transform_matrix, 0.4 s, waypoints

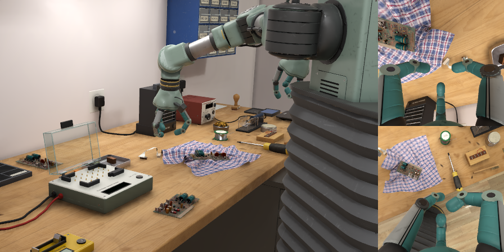R 524 2 977, 44 19 -88, -7 -97 -24, 10, tips 0 0 146, 16 9 109, -16 10 108. L 593 344 840, 12 0 -99, -70 71 -8, 46, tips 0 31 133, 27 -16 133, -26 -16 132. Camera -817 650 1215, 94 -25 -23, -25 -97 4
right matrix: 0.893 -0.074 0.444 0.524 -0.172 -0.967 0.186 0.002 0.416 -0.243 -0.876 0.977; gripper: 0.010; thumb: 0.000 0.000 0.146; index: 0.016 0.009 0.109; middle: -0.016 0.010 0.108
left matrix: -0.709 -0.695 0.119 0.593 -0.700 0.714 0.005 0.344 -0.089 -0.080 -0.993 0.840; gripper: 0.046; thumb: 0.000 0.031 0.133; index: 0.027 -0.016 0.133; middle: -0.026 -0.016 0.132

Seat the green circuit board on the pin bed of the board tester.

right matrix: 0.893 -0.074 0.444 0.524 -0.172 -0.967 0.186 0.002 0.416 -0.242 -0.876 0.977; thumb: 0.000 0.001 0.146; index: 0.017 0.009 0.109; middle: -0.016 0.010 0.109
left matrix: -0.269 -0.957 0.112 0.585 -0.963 0.269 -0.016 0.296 -0.015 -0.112 -0.994 0.844; gripper: 0.047
